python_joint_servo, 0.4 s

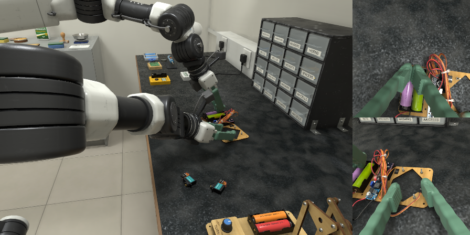R joints 124 -3 -121 63 -10 -30 -59, 850 121 24, 78 42 -45, 48 -88 0, 34. L joints 132 17 -109 55 -58 -10 140, 880 259 40, 50 9 -86, 19 -98 0, 0. Torso joints 270. Camera 592 -479 421, 16 86 -48, 98 -18 0
right.servo_j([2.156, -0.053, -2.116, 1.096, -0.172, -0.518, -1.022])
right.gripper.move(0.034)
left.servo_j([2.298, 0.291, -1.899, 0.952, -1.016, -0.173, 2.445])
left.gripper.move(0.000)
torso.move(0.270)

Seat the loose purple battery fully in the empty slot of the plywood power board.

right.servo_j([2.142, -0.064, -2.122, 1.071, -0.180, -0.503, -1.024])
left.servo_j([2.330, 0.293, -1.876, 0.951, -1.057, -0.161, 2.438])
